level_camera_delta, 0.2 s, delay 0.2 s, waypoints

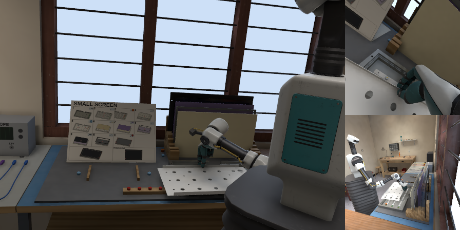R 182 552 1283, -3 100 -8, -16 8 98, 1, tips 14 38 124, 23 53 126, 4 54 125, -11 43 56, -22 41 51. Base. Camera 1433, 2 25 97, 100 -8 0

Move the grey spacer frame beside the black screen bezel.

R500478500500500500513t500495500i501508500m502506500r500499504l500499504 B500500500
